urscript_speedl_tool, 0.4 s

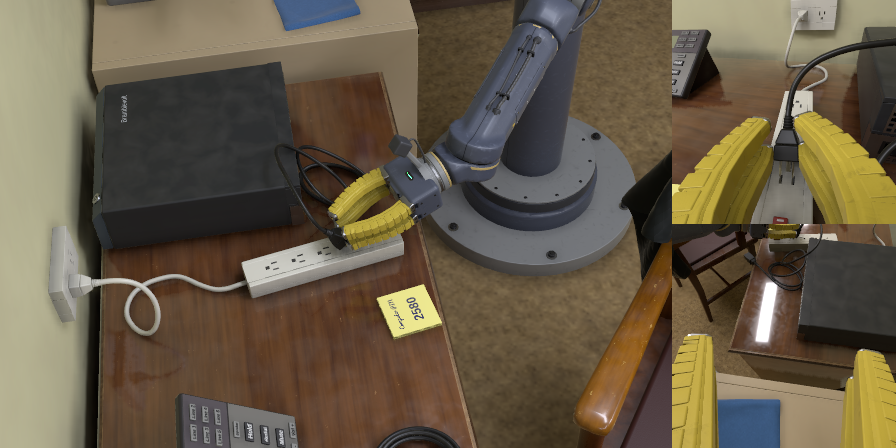R -162 947 1481, 20 67 -72, -98 8 -21, 110. L -56 1149 972, -87 23 -44, -46 -3 89, 20. Camera 1225, -4 76 65, 100 6 0

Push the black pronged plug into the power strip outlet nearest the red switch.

speedl(in_tool([0.000, 0.000, 0.000, 0.00, 0.00, 0.00]), a=5) # right
rq_move(0) # right
speedl(in_tool([-0.010, -0.005, -0.020, 0.00, 0.00, 0.00]), a=5) # left
rq_move(254) # left
